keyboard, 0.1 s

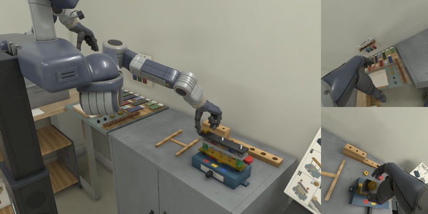R 170 494 923, 0 100 1, 87 -1 49, 52, tips 14 10 124, 23 77 127, 6 76 125, -10 41 65, -22 39 58. L -351 252 1257, 0 100 -1, -54 0 -84, 96, tips 15 12 123, 21 -106 124, 4 -106 125, -13 -107 122, -28 -104 102. Base. Camera 1555, -1 40 92, 100 2 0

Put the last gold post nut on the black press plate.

R> x7
